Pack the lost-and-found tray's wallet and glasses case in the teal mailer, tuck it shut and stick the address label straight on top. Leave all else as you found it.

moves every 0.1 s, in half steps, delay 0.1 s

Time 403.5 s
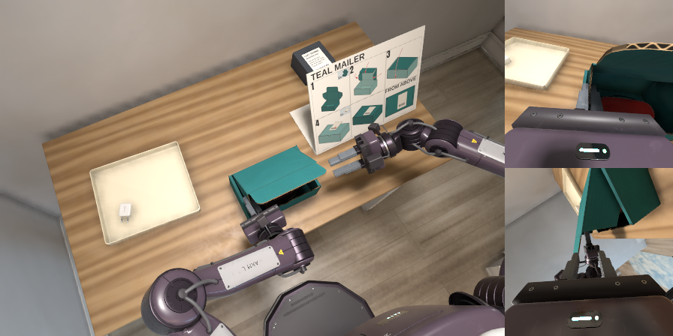C568 R556705334410531469541584464036e675664300 L498725320459541581588495547002e468649250

R494480494468494517500
R494482494468494517500
R487484491472494514500
R478486486475496512500
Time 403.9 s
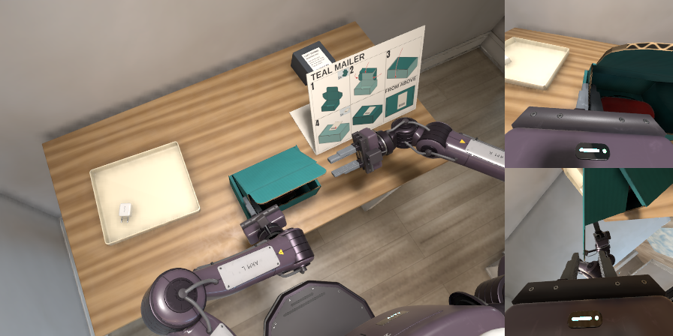C568 R554701333409509459533576444036e672669303 L498725320459541581588495547002e468649250

R469490481484498509500
R463494480
R472496485
R487498491500500500500
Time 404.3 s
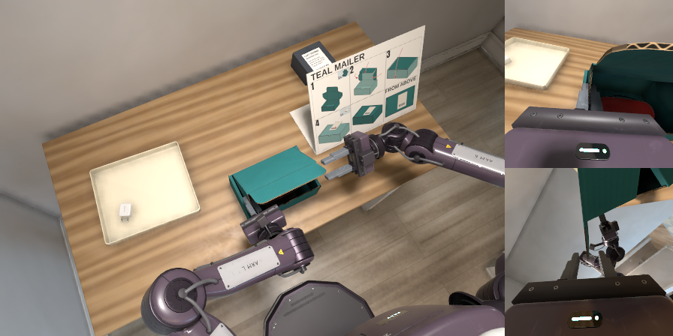C568 R548700330410500456530572437036e669672305 L498725320459541581588495547002e468649250

hold
hold
R501498498500500500495 L502498496503500499534
hold
hold
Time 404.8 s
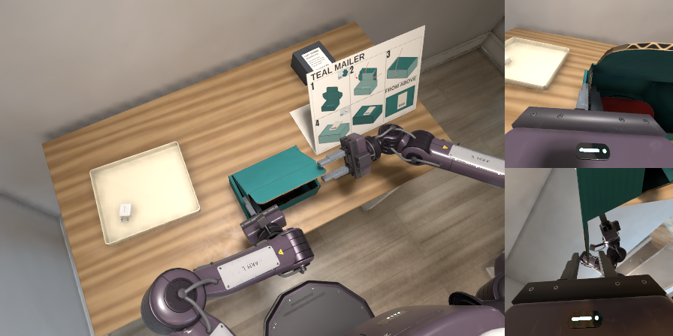C568 R547700329410500456530572437036e669673305 L498725320459541581588495547002e468649250

hold
R499498497501500498495
hold
R499500497500500500495
